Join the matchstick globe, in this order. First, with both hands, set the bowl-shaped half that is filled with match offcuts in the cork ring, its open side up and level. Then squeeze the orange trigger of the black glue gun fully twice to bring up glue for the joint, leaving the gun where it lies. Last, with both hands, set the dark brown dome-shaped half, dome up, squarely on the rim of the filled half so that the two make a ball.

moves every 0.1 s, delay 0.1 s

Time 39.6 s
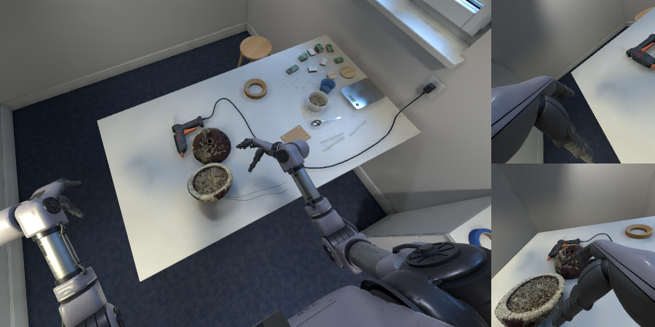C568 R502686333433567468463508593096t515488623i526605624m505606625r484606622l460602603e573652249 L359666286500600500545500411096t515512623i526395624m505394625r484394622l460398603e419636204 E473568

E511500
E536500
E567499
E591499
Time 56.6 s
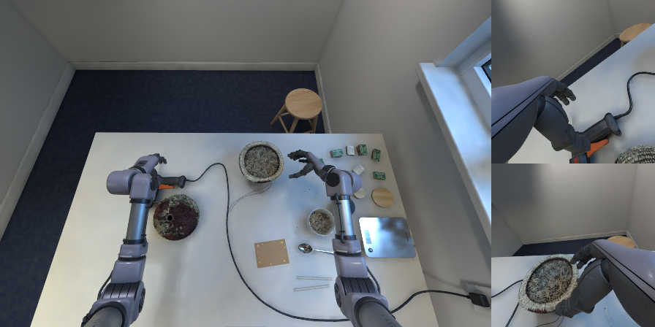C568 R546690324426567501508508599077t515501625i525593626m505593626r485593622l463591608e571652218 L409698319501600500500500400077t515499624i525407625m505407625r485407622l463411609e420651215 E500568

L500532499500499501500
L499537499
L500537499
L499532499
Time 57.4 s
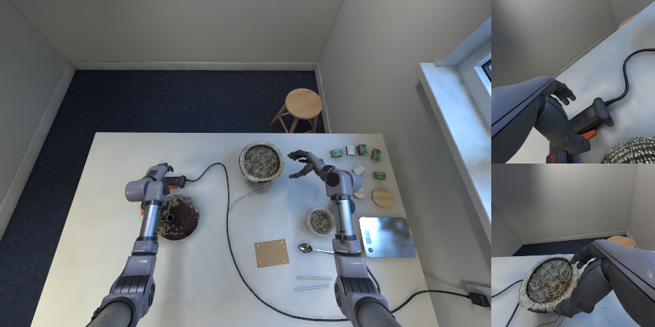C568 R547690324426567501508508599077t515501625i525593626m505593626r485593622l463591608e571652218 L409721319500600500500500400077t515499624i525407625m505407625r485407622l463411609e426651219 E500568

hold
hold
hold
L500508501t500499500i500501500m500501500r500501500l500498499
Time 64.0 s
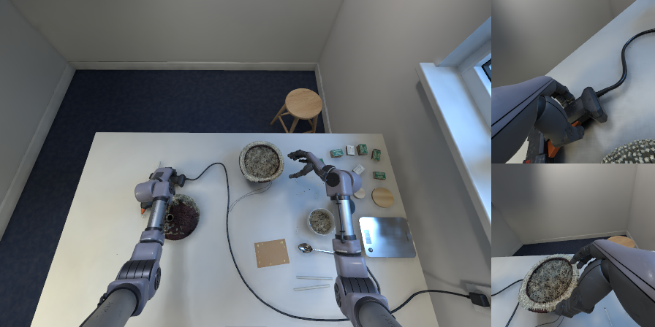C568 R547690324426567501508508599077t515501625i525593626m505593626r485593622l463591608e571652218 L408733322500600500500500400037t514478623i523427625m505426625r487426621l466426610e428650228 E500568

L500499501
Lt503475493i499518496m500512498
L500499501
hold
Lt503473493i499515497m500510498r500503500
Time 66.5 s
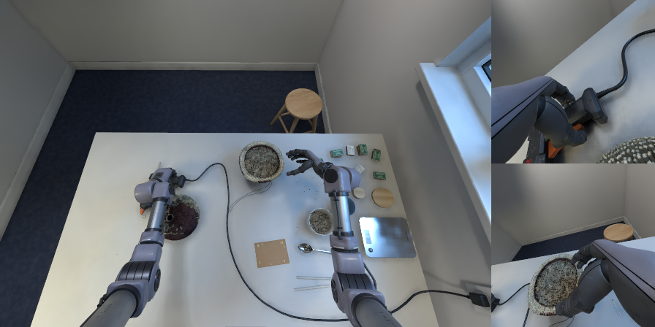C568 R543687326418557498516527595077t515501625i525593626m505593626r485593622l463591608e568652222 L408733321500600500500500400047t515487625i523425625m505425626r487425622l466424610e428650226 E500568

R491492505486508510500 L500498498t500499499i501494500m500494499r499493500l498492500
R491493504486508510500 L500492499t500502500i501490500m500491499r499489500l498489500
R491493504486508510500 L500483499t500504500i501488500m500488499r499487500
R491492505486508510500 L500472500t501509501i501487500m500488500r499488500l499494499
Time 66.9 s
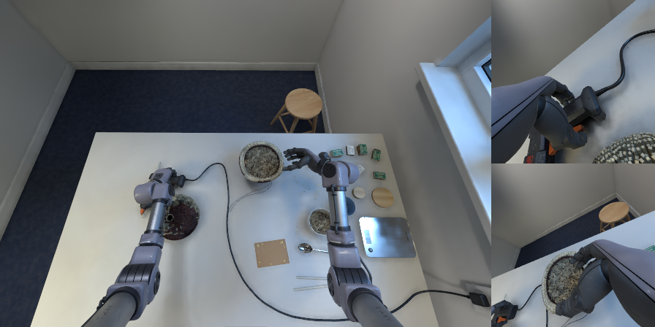C568 R539682328409542498522551583077t515501625i525593626m505593626r485593622l463591608e566651226 L408730320500600500500500400060t515490624i524414625m505415625r486414621l463412609e427651224 E500568

R491492504486508510500 L502464501499498498500t501510500i501492500l498493497
R491492504486508510500 L508462502497495494500t500507500i500497500m500496501r500497500l499494498
R490493504486508510500 L513464504494493491500
R490493504486508510500 L516473505493491488500i500501500l500498499
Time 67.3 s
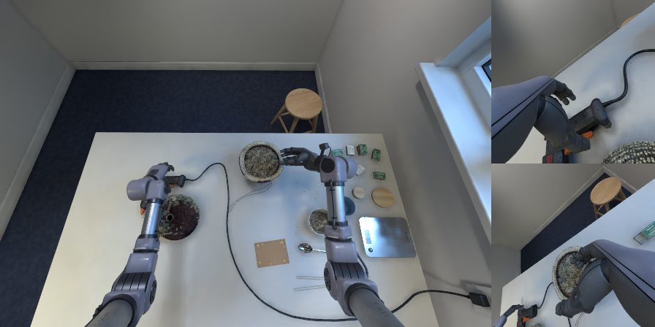C568 R535679330404528502522570568077t515501625i525593626m505593626r485593622l463591608e564651229 L412715320507600496506496400078t515499624i525407625m505406625r485407622l462407608e426651220 E500568

R491492504486508509500 L517481506492490487500m500501500l500501500
R491492504486508509500 L518485506492490486500
R491492504486508510500 L518485507492490487500
R491493503486508510500 L519486506492489486500
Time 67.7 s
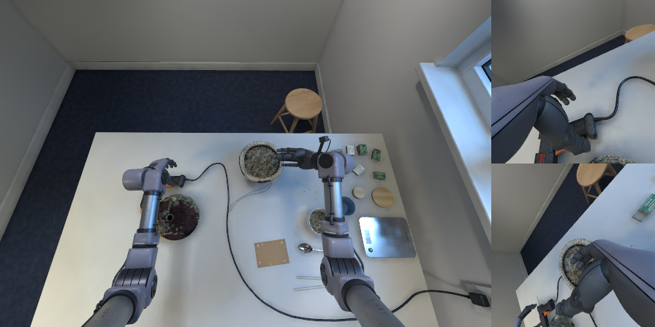C568 R531675332402517508519584552077t515501625i525593626m505593626r485593622l463591608e562650232 L419708322524596488517484403077t515500624i525407625m505407625r485407622l462408608e427650225 E500568

R492493503488507508500 L519487505492489486500
R493494503490506507500 L519486505492489486500
R494496502492505506500 L518486505492489487500
R496497501494503504500 L518487505492490487500
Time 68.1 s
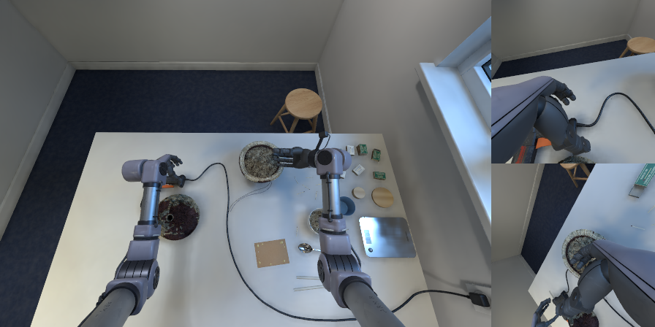C568 R528672333402508516513593535077t515501625i525593626m505593626r485593622l463591608e561650233 L427702324545588483528469409077t515500624i525407625m505407625r485407622l462408608e428649230 E500568

R497498501496502503500 L518487505492490487500
R498498501498501502500 L518486505493489486500
L518486505493489486500
L518487504492489486500
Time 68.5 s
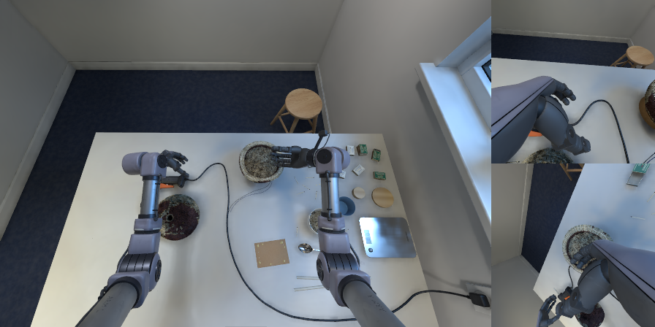C568 R527671333402504519510595530077t515501625i525593626m505593626r485593622l463591608e560650234 L437695326566574483534451420077t515500624i525407625m505407625r485407622l462408608e428649233 E500568

L518487504492490487500
L519487504492490487500
L519487504492489487500
L519487504492489486500
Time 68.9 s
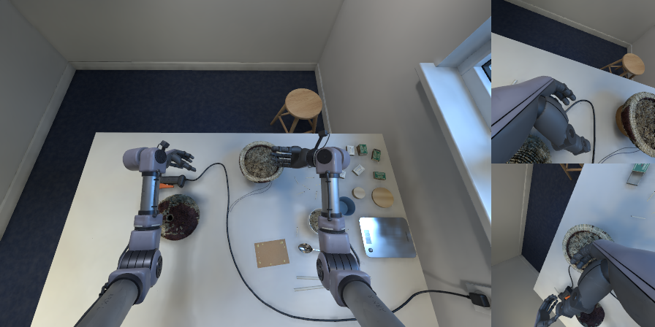C568 R527671333402505519510595530077t515501625i525593626m505593626r485593622l463591608e560650234 L445689328580558487535436432077t515500624i525407625m505407625r485407622l462408608e429648236 E500568

L519488504492489486500
L519488503492490486500
L519487503493490487500
L520487504493489487500
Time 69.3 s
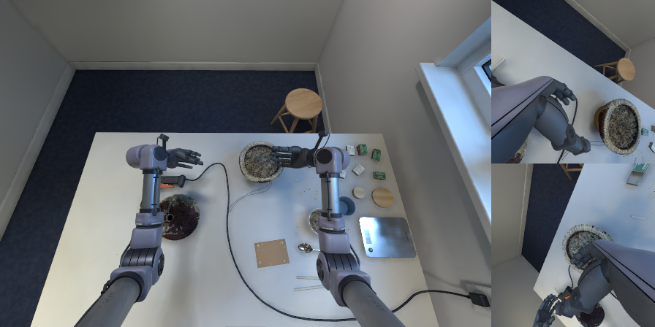C568 R527671333402505518510595530077t515501625i525593626m505593626r485593622l463591608e560650234 L454683330592540495530422445077t515500624i525407625m505407625r485407622l462408608e431648236 E500568

L520488503492489487500
L519488503492489486500
L519488503493490486500
L518488503493490488500
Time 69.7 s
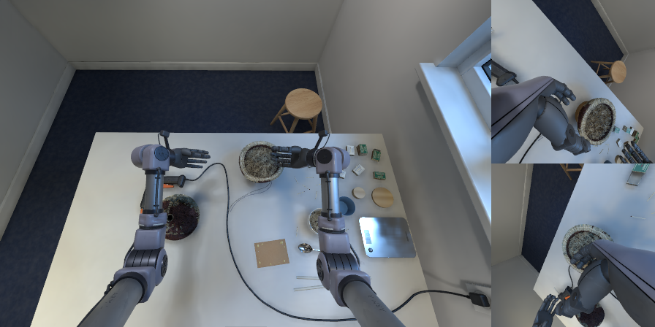C568 R527672333402505518510595530077t515501625i525593626m505593626r485593622l463591608e560650234 L462677332598521506522412458077t515500624i525407625m505407625r485407622l462408608e433649235 E500568

L517489503493491489500
L514491502495493491500
L511493501496495493500
L508495501497496494500
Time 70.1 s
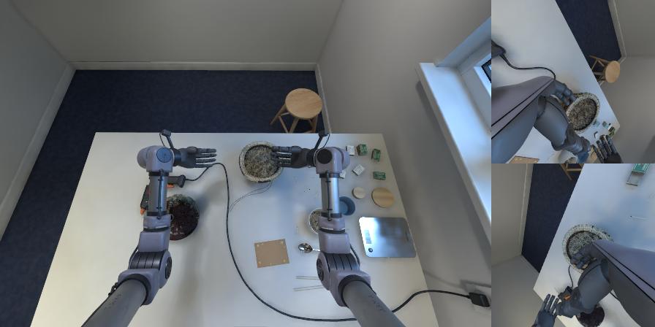C568 R527671333402505518510595530077t515501625i525593626m505593626r485593622l463591608e560650234 L468673333598509516513406468077t515500624i525407625m505407625r485407622l462408608e436649234 E500568

L506496501498496495500
L504498501
hold
L500500500
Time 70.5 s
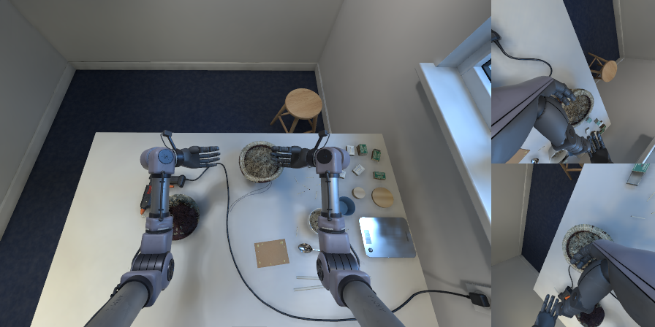C568 R527671333402505519510595530077t515501625i525593626m505593626r485593622l463591608e560650234 L470672334598505519510405470077t515500624i525407625m505407625r485407622l462408608e437650233 E500568

hold
Lt501499500l501503501
Lt517490502i501491498m500496500
Lt544468495i502477493m500485500r499491499l500499500
Lt556442479i504463483m500464495r498479496l497488495
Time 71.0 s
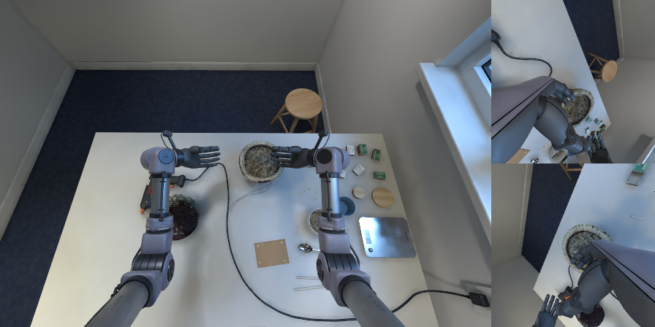C568 R527671333402505518510595530077t515501625i525593626m505593626r485593622l463591608e560650234 L470672333598505519510405470076t524495626i525403624m505405626r485407621l463410608e437650233 E500568

Lt539424460i504462477m500448480r496460485l496480489
Lt502425454i503477484m500457478r496464483l495475482
Lt485451469i501490492r497472482l495479482
Li501493493m500492491
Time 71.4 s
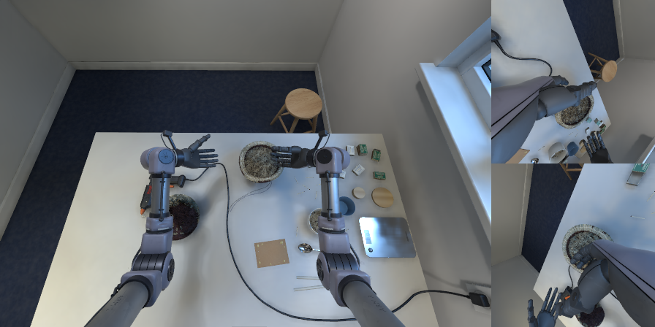C568 R527671333402505518510595530077t515501625i525593626m505593626r485593622l463591608e560650234 L470672333598505519510405470033t568404578i530363603m505349605r481363605l458386594e437650233 E500568

Lt490493497r499493493l498493492
Lt493496498
Rt516508501i501508498m500504500r500501500 Lm500499499l500498497
Rt545534494i502521493m500515500r499510499l499504498
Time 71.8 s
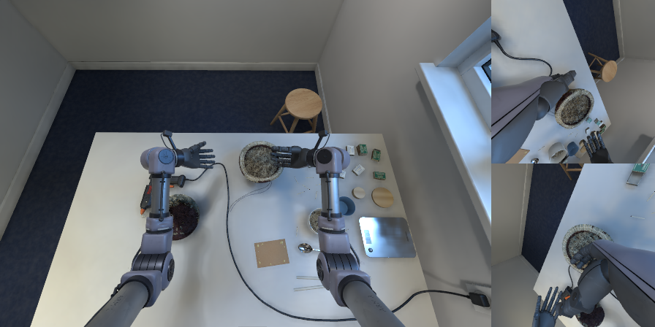C568 R527671333402505518510595530077t515501625i525593626m505593626r485593622l463591608e560650234 L470672333598505519510405470030t557397575i530357597m505347602r480356598l456381589e437650233 E500568

Rt557561477i504540480m500539493r498525495l498509496
Rt538578459i504539477m500547485r496543483l495522487
Rt499574455i503524484m500539481r496539479l494528479
Rt484547470i501510492r498520487l495522481
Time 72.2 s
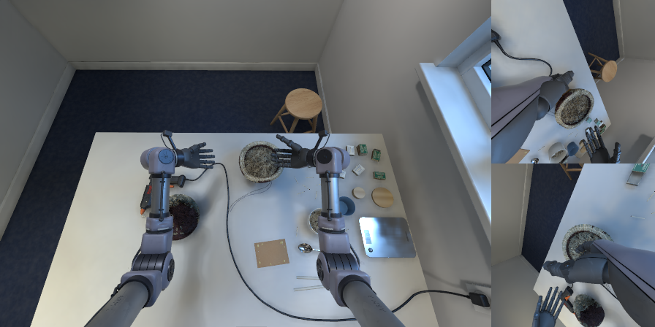C568 R527671333402505518510595530052t577568596i529635606m505636617r482627613l460605601e560650234 L470672333598505519510405470029t555396574i530357597m505347602r480356598l456380589e437650233 E500568

Ri501506493m500510491r499510491l497513486
Rt494505497m500507494r499505494l499505494
Rt494504499m500505495l499503496 B500500501
B497501507
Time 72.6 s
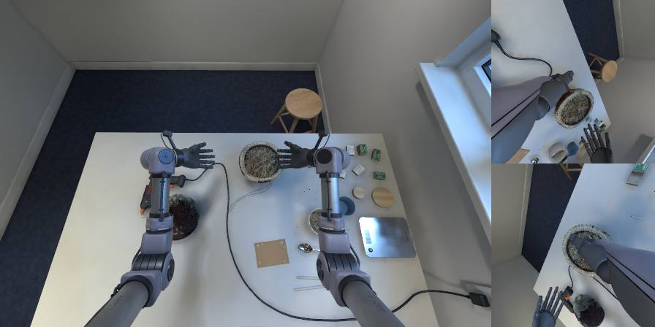C568 R527671333402505518510595530031t559602575i530643597m505654602r480644598l456620589e560650234 L470672333598505519510405470029t555396574i530357597m505347602r480356598l456380589e437650233 E500568

Rm500502498r500501499 B492504520
Rm500502498 B485507535
Rm500503497 L498500499499500500500 B479510549
R499501499m500502497 B474512559
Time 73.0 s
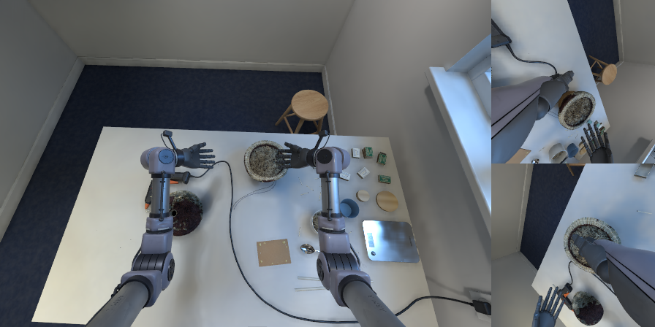C568 R521671330401505513509595531029t556604575i530643597m505653602r480645597l456620589e559649232 L464671327597505524512405471029t555396574i530357597m505347602r480356598l456380589e436649226 E500568

B470513568
B468514573
Rm500501498 B466514576
B467514575
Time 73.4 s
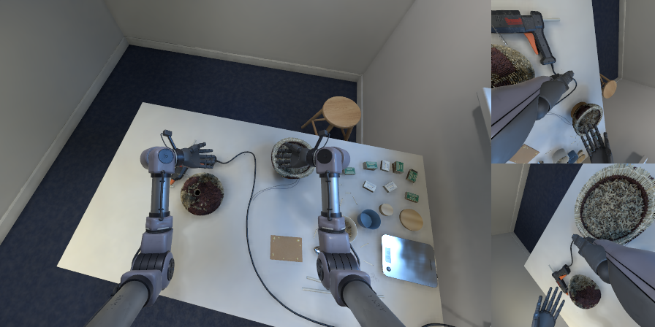C568 R517671330401505513508595531029t556604575i530643597m505652604r480645597l456620588e554649231 L460671327597505524512405471029t555396574i530357597m505347602r480356598l456380589e430649222 E500568

B469513571
B473512564
B476511556
B481508544
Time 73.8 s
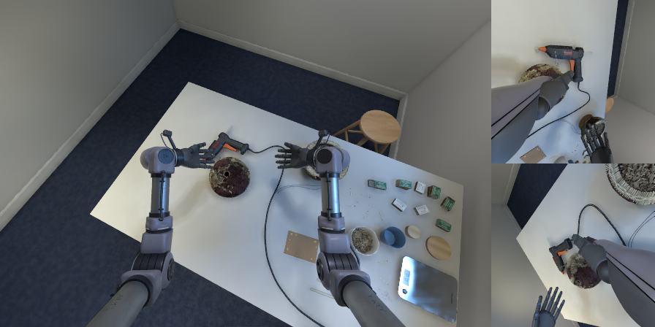C568 R518671335401505514509595530028t556604575i530643597m505651606r480645597l456620588e555649237 L461671333597505524512405471029t555396574i530357597m505347602r480356598l456380589e432649229 E500568

B487505529
B494503514
hold
hold
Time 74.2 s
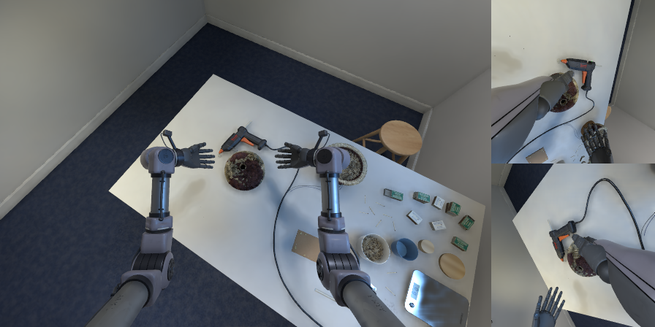C568 R527674332402505518510595530028t556604575i530643597m505651606r480645597l456620588e562652233 L471674332598505519510405471029t555396574i530357597m505347602r480356598l456380589e438652232 E500568

hold
hold
hold
hold
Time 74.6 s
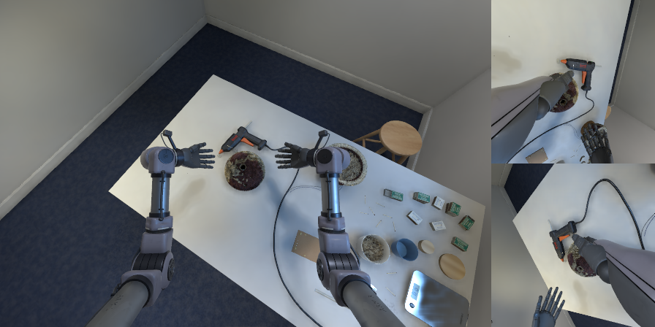C568 R529675334402505518510595530028t556604575i530643597m505651606r480645597l456620588e563653235 L472674334598505520510405471029t555396574i530357597m505347602r480356598l456380589e439652234 E500568

R499507500 L500507500
R499515500 L501515500
R498526499 L502526499
R497535499 L502534499
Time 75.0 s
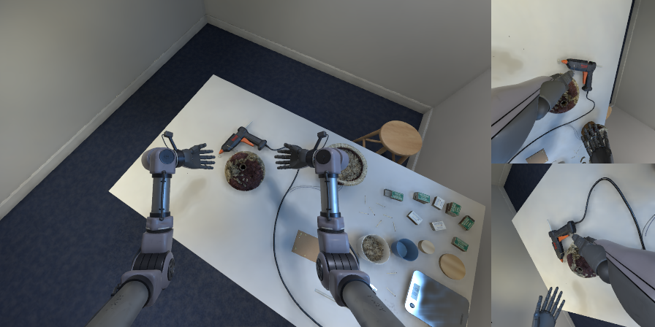C568 R529679334402504518510595530028t556604575i530643597m505651606r480645597l456620588e563653234 L473678334598505519510405470029t555396574i530357597m505347602r480356598l456380589e440653234 E500568

R496543500 L502542499
R495546500 L502546500
R495543500499501500500 L503543500
R495540500 L503539500500499501500
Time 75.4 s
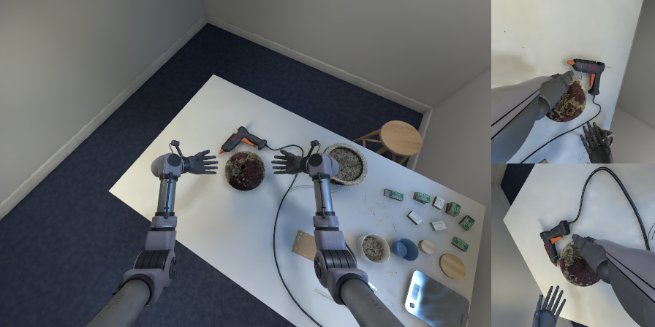C568 R527698334402504518509595530028t556604575i530643597m505651606r480645597l456620588e561652237 L474698334598504519510405470029t555396574i530357597m505347602r480356598l456380589e441652236 E500568

R496532500 L504532500
R496525500 L505526500
R496518500 L504518500
R497512500 L502512500
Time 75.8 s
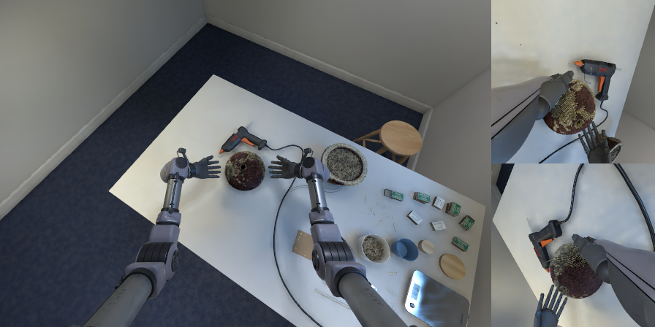C568 R525709334402504518509595529028t556604575i530643597m505651606r480645597l456620588e560650242 L475709334598504520510405470029t555396574i530357597m505347602r480356598l456380589e442650241 E500568

R498506500 L501506501
R499502500500500500500 L501502500
hold
hold
